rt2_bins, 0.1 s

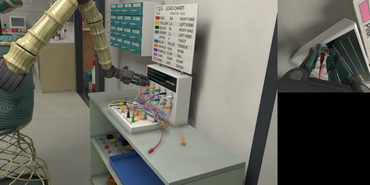R 833 -166 940, 92 -27 -28, -4 -78 62, 27. Base. Camera 55 -1498 1328, 47 84 -29, 88 -48 4

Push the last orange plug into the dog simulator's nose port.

0 127 128 128 128 128 128 194 128 128 128
